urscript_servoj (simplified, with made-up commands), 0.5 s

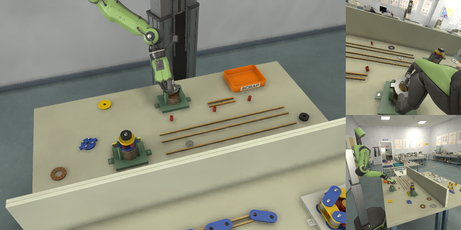R joints -42 46 120 -43 87, 308 -335 883, 18 26 -95, 78 -63 -2, 30, tips 16 16 108, 16 78 108, 6 44 64, -10 42 57. Torso joints 832. Base. Camera 1087 -934 1749, -55 42 -72, 62 79 -1
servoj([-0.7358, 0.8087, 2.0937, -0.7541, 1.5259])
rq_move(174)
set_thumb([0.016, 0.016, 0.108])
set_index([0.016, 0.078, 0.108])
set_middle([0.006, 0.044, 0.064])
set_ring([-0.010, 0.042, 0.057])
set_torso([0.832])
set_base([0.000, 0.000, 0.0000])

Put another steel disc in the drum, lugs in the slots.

servoj([-0.7243, 0.7831, 2.0725, -0.7403, 1.5006])
rq_move(213)
set_thumb([0.016, 0.019, 0.107])
set_index([0.017, 0.074, 0.107])
set_base([0.000, 0.000, 0.0001])
